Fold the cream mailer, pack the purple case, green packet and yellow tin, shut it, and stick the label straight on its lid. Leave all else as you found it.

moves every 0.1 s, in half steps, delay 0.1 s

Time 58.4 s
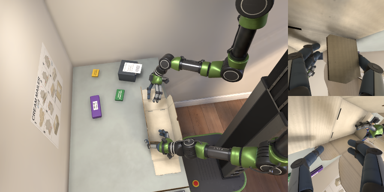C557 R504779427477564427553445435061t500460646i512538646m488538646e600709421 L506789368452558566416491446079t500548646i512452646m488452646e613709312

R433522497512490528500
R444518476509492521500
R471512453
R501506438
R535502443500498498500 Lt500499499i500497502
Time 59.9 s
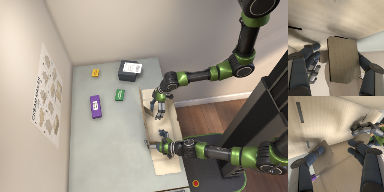C557 R508782398477575439539450423060t500460645i512538646m488538646e610708427 L506788367452558566416491446081t500550645i512452647m488452646e613709312

hold
Lt500497500
Li500496501
R500500500
Lt500497500
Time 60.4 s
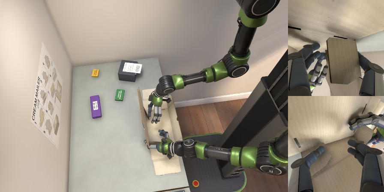C557 R504781394477577440534448421059t500462645i512538646m488538646e605709427 L506789367452557566416491446081t500550646i512452647m488452646e613709312

R505500512t500500501
R518498535 L507520498t500497500
R523496566 Lt500497500
R516494593t500499500
R507492603496504493500
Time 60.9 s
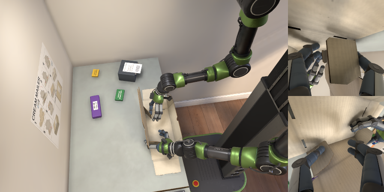C557 R507781401478577440534448422059t500462646i512538646m488538646e609708426 L506789367452557566416491446081t500549645i512451646m488452646e613709312

R510492598490508481500
R514490584483512469500
R519492571481512462500
R521492563479512460500 Li500497501
R524494560479514460500
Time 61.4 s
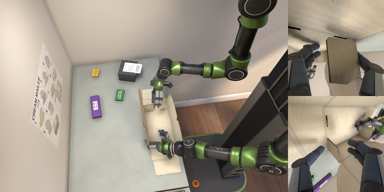C557 R509779418485574434521437425059t500461646i512538646m488538646e603709422 L506789367452557566416491446080t500549645i512451646m488452646e613709312

R524494560479514460500
R524496560479514460500
R535502556480512458500
R554510547484510459500
R574518535487506462500
